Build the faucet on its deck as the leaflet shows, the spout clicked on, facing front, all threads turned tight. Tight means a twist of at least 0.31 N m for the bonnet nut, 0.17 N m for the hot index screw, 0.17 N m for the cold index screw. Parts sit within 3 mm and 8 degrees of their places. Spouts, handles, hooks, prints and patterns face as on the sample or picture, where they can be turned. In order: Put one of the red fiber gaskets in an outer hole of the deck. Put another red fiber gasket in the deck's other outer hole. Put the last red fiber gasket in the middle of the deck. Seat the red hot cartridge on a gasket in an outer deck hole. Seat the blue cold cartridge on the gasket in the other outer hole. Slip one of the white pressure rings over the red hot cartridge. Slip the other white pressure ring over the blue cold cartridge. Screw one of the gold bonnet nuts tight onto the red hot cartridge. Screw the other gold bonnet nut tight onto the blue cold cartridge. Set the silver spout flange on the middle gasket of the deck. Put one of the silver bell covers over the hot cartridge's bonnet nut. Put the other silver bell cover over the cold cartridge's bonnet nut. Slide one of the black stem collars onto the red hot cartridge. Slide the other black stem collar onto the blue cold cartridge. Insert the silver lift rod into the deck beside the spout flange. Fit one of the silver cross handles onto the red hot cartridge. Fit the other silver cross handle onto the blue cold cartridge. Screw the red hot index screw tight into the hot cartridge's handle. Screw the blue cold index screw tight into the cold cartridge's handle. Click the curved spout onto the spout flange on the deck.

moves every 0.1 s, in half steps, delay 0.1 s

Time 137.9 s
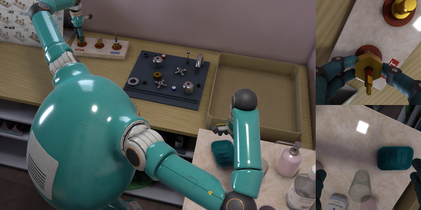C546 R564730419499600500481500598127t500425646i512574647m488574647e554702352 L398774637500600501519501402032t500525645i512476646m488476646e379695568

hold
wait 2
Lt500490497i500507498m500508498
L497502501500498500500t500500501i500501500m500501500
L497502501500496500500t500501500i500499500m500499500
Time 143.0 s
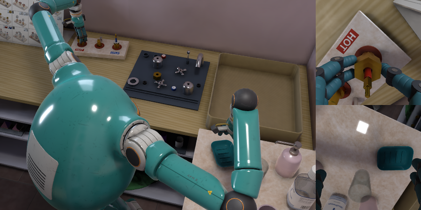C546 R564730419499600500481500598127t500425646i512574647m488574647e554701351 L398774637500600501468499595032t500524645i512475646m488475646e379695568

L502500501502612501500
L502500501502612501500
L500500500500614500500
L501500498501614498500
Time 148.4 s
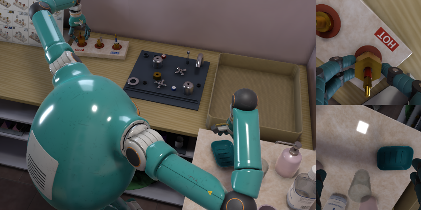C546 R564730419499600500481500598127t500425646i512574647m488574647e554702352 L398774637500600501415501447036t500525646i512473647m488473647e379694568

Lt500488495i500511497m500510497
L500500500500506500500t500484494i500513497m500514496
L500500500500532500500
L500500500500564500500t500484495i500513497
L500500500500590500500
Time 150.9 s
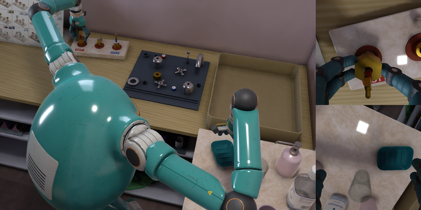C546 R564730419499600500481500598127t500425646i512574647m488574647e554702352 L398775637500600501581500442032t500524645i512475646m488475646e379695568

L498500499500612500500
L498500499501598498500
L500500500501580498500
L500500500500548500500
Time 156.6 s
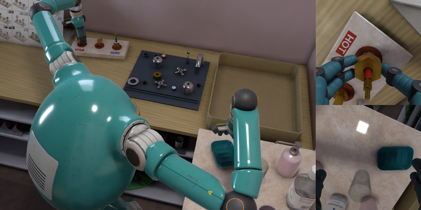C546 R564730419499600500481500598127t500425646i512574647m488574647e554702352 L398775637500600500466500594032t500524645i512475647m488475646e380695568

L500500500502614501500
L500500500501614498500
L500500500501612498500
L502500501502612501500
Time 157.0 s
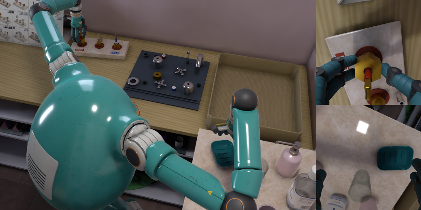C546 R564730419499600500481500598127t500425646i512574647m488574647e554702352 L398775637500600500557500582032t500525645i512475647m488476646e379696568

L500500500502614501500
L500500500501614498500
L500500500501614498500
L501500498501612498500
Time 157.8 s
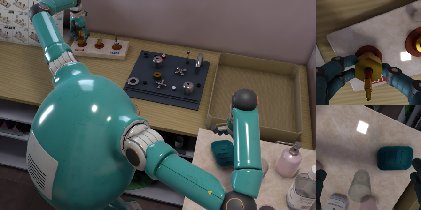C546 R564730419499600500481500598127t500425646i512574647m488574647e554701351 L398775637500600500575500434032t500525645i512475647m488476646e379696568

L499500497501606498500
L498500499500592500500
L498500499500564500500
L498500499500530500500
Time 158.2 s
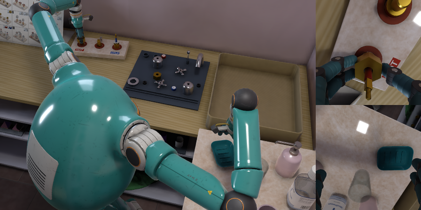C546 R564730419499600500481500598127t500425646i512574647m488574647e554701351 L398775637500600500511500401032t500525645i512475647m488476646e379695568

hold
hold
Lt500488496i500510497m500510497
L501500498500498500500t500496499i500504499m500503499
L501500498500496500500t500501500i500499500m500499500
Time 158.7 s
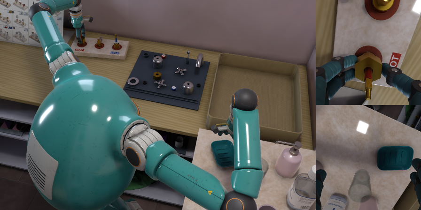C546 R564730419499600500481500598127t500425646i512574647m488574647e554701351 L398775637500600500504500400032t500525645i512475647m488475646e379695568

L498500499500492500500t500502500i500498500m500498500
L500500500500468500500t500503500i500497500m500497500
L500500500500438500500t500504500i500496500m500497500
L502500501498412499500t500506500i500495500m500495500
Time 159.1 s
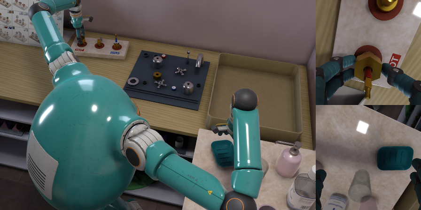C546 R564730419499600500481500598127t500425646i512574647m488574647e554701351 L398775637500600501522501402038t500528645i512472647m488472647e379695568

L502500501498396499500m500497500
L502500501500390500500i500498500m500498500
L500498500499388502500t500501500
L500498500497386501500
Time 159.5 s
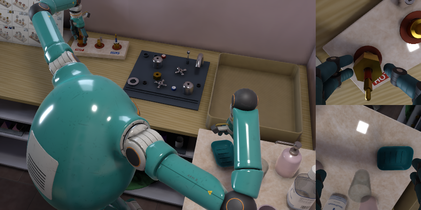C546 R564730419499600500481500598127t500425646i512574647m488574647e554701351 L398775637500600501577500437047t500533645i512469647m488469647e379695568

L502500501500386500500
L501502503500386500500
L499500502500386500500
L500500500498388499500
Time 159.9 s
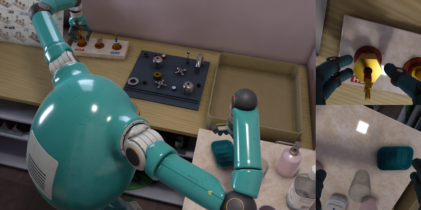C546 R564730419499600500481500598127t500425646i512574647m488574647e554701351 L398775637500600501596500527047t500533645i512469647m488469647e379695568

L500500500497388501500
L500500500497386501500
L500500500500386500500
L500500500500388500500
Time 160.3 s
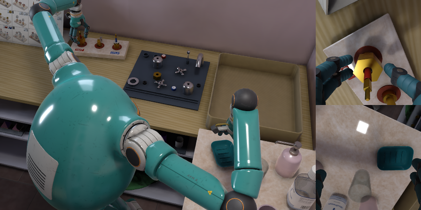C546 R564730419499600500481500598127t500425646i512574647m488574647e554701351 L398775637500600500544500590047t500533645i512469647m488469647e379695568

L498500499499388502500
L498500499499386502500
L500500500500386500500
L500500500498386499500
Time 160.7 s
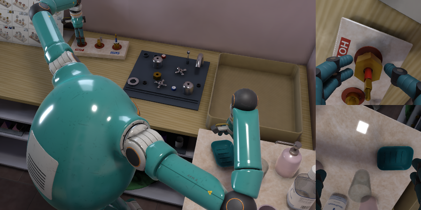C546 R564730419499600500481500598127t500425646i512574647m488574647e554701351 L398775637500600501462499592047t500533645i512469647m488469647e379695568

L498500499498386499500
L498500499500388500500
L500500500500388500500
L500500500498386499500
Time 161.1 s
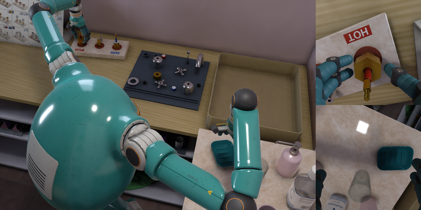C546 R564730419499600500481500598127t500425646i512574647m488574647e554701351 L398775637500600501406500533047t500533645i512469647m488469647e379695568

L500500500498388499500t500496500i500504500m500504500
L500500500499400502500t500495500i500505500m500505500
L501500498499420502500t500495500i500505500m500505500
L501500498500454500500t500495500i500505500m500505500
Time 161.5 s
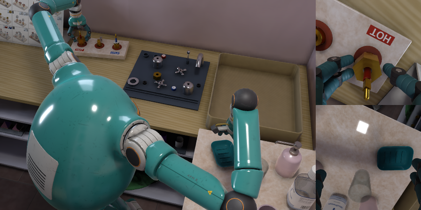C546 R564730419499600500481500598127t500425646i512574647m488574647e554701351 L398775637500600501410500457040t500529645i512472647m488472647e379695568

L500500500500484500500t500495500i500505500m500505500
Lt500495500i500502500m500501500
L498500499500500500500t500497499i500503499m500503499
Lt500491497i500507498m500507498
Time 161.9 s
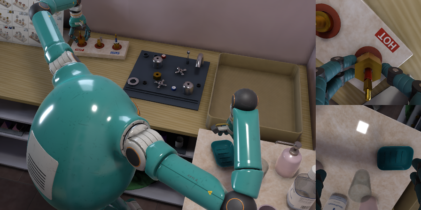C546 R564730419499600500481500598127t500425646i512574647m488574647e554701351 L398775637500600500416500445035t500526646i512474647m488474647e379695568

Lt500486495i500513496m500513496
L499500502500506500500t500485495i500514496m500514496
L499500502500532500500t500485495i500514496m500515496
L499498502500564500500m500514496
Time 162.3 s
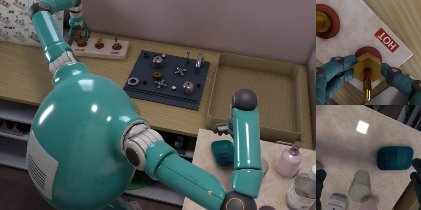C546 R564730419499600500481500598127t500425646i512574647m488574647e554701351 L398775637500600500414500449032t500524645i512475646m488475646e379695568

L499498502500590500500
L499500502501606498500
L499500502503612499500
L499500502502612501500
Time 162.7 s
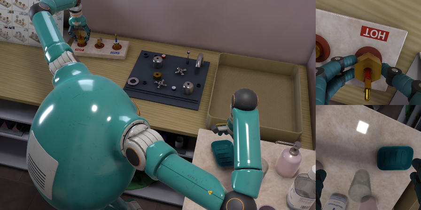C546 R564730419499600500481500598127t500425646i512574647m488574647e554701351 L398775637500600500401500516032t500524645i512475646m488475646e379695568

L499500502502612501500
L499500502500614500500
L502500501500614500500
L502500501501612498500
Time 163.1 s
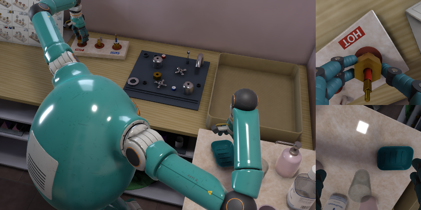C546 R564730419499600500481500598127t500425646i512574647m488574647e554701351 L398775637500600500446500584032t500524645i512475646m488475646e379696568

L502500501501614498500
L502500501501614498500
L503500499502614501500
L503500499502612501500
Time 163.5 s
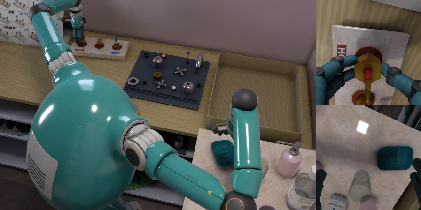C546 R564730419499600500481500598127t500425646i512574647m488574647e554701351 L398775637500600500527500596032t500524645i512475646m488475646e379696568

L501500498500614500500
L503500497501608498500
L504500495501582498500t500484495i500507498m500512497
L501498498500488500500
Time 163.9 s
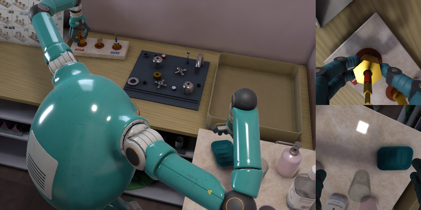C546 R563730419499600500481500598127t500425646i512574647m488574647e554701352 L398775638500600501588499548029t500524645i512480645m488476646e378697568

hold
hold
L502500496i500505499m500514496
hold
L500500500500500500500
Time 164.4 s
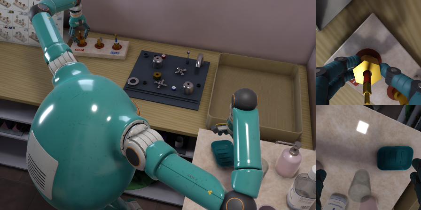C546 R563730419499600500481500598127t500425646i512574647m488574647e554701351 L398775638500600501581499558028t500523645i512480645m488475647e378697568

hold
hold
hold
L501500498500496500500t500487495m500513496
L502500496500494500500t500494498i500502499m500506498
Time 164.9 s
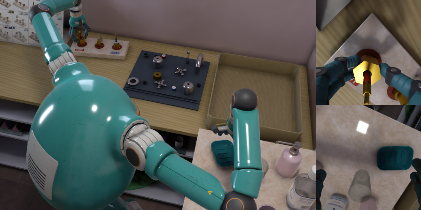C546 R564730419499600500481500598127t500425646i512574647m488574647e554701351 L398775638500600501582500557028t500523645i512480646m488475647e379697568

L500500496498494499500t500501500i500499500m500499500
L502500496498492499500t500502500i500498500m500498500
L502500496500474500500t500502500i500497500m500497500
L502500494500456500500t500495499i500502500m500504499
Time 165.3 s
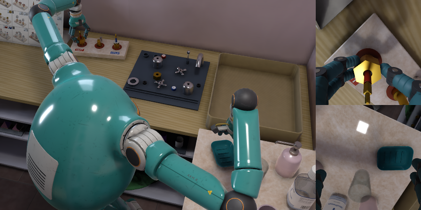C546 R564730419499600500481500598127t500425646i512574647m488574647e554701351 L398775638500600501578500563033t500526645i512478646m488473647e378697568

L504498495500446500500t500482494i500514496m500515496
L504498495500446500500t500470487i500524492m500524492
L503498497500466500500t500467484i500528489m500526491
Lt500467484
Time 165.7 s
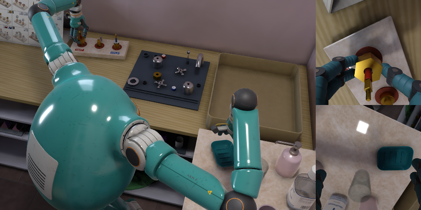C546 R563730419499600500481500598127t500425646i512574647m488574647e554701351 L398775637499600501551499586030t500525645i512478646m488477646e378696568

Li500527489m500522492
L500498500501498498500
hold
hold
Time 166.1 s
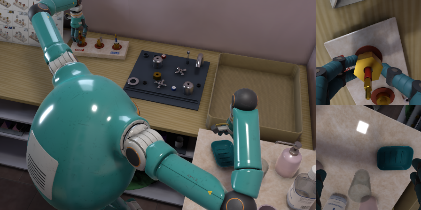C546 R564730419499600500481500598127t500425646i512574647m488574647e554701351 L398775637500600501549499587030t500524645i512478646m488478646e378696568

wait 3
L498496499
hold
hold
L500496500500514500500
L500498500500530500500
L500498500500538500500t500470486i500526489m500520493
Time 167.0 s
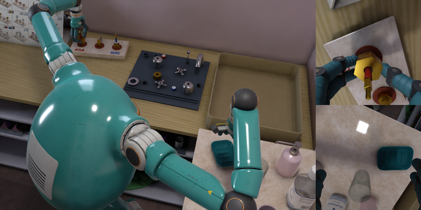C546 R564730419499600500481500598127t500425646i512574647m488574647e554701351 L398775637500600501558500582030t500524645i512478646m488478646e378696568

L500498500502540501500t500469486i500527489
L500500500502540501500t500468484i500528488m500521492
L499500502500538500500
L499500502500530500500
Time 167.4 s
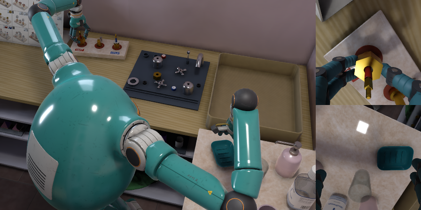C546 R564730419499600500481500598127t500425646i512574647m488574647e554701351 L398775637499600501578500563029t500524645i512477646m488478646e378696568

L499500502501522498500
L497500501501518498500
L500500500500496500500
hold
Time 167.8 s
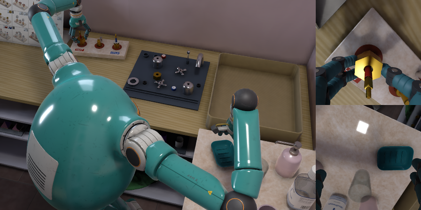C546 R564730419499600500481500598127t500425646i512574647m488574647e554701351 L399775637500600501581500558029t500524645i512477646m488479646e378696568

hold
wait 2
L499500502500502500500t500478492i500520493m500513496
Lt500495499i500505499m500503499
Lt500501500i500499500m500499500
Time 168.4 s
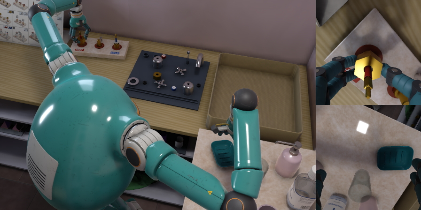C546 R564730419499600500481500598127t500425646i512574647m488574647e554701351 L399775637499600500581500559031t500525645i512476646m488477646e378697568

Lt500502500i500498500m500498500
Lt500503500i500497500m500497500
Lt500505500i500495500m500494500
Lt500508500i500493500m500492500
Lt500505500i500495500m500491500
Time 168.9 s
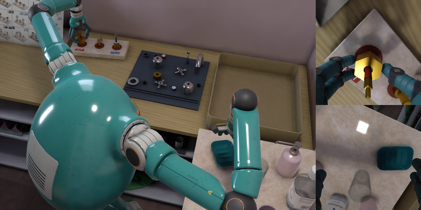C546 R564730419499600500481500598127t500425646i512574647m488574647e554701351 L398775637499600501581500559042t500530645i512470647m488471646e378697568

Lm500495500
L501500498m500499500
hold
hold
hold
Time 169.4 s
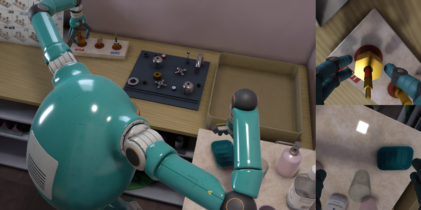C546 R564730419499600500481500598127t500425646i512574647m488574647e554701351 L398775637499600501581500559048t500533645i512468647m488467646e378696568

hold
Lt500501501
L500502500
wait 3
L500476500
L503450499
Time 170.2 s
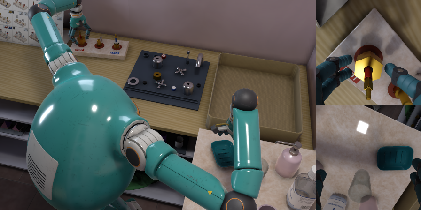C546 R564730419499600500481500598127t500425646i512574647m488574647e554701351 L398775637499600500581500559049t500534646i512468647m488467646e378696568

L514424493
L528414484t500499500m500499501
L554420468500506500500t500495499i500503500m500502500
L577440454500512500500t500498499i500501500m500502500
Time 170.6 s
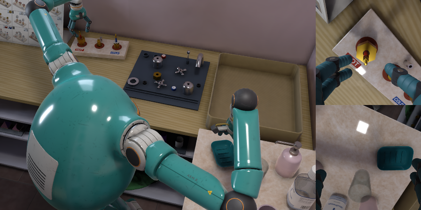C546 R564730419499600500481500598127t500425646i512574647m488574647e554701351 L403758634499600501581500558049t500534646i512468647m488467646e377687565

L592462445500514500500
L600476440498516499500t500501500
L603488438498518499500
L603496438500518500500
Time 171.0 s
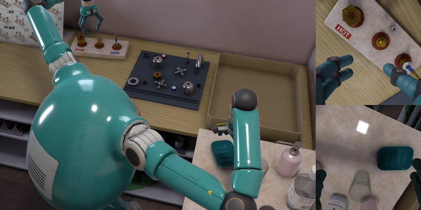C546 R564730419499600500481500598127t500425646i512574647m488574647e554701351 L424751622499600501587500549046t500532645i512469647m488469646e377685564

L605500439500520500500
L605500439498520499500
L605500439498522499500
L603500438498522499500
